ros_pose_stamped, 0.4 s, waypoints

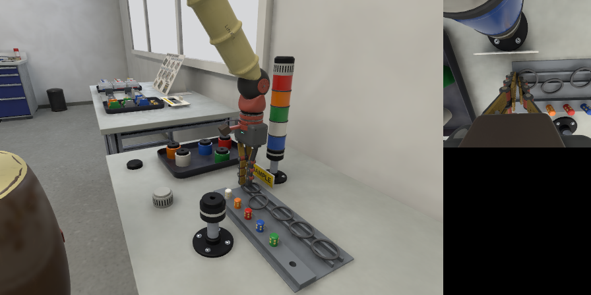R 645 -197 32, -1 1 -100, -38 -93 -1, 4. Camera 93 -549 405, 71 58 -39, 63 -77 1
pose: {position: {x: 0.6445, y: -0.1973, z: 0.0321}, orientation: {x: -0.981, y: 0.193, z: 0.004, w: 0.004}}
gripper: {position: 0.0043}

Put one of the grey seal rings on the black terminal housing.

pose: {position: {x: 0.5553, y: -0.2197, z: 0.1257}, orientation: {x: -0.973, y: 0.228, z: -0.009, w: 0.040}}
gripper: {position: 0.0000}
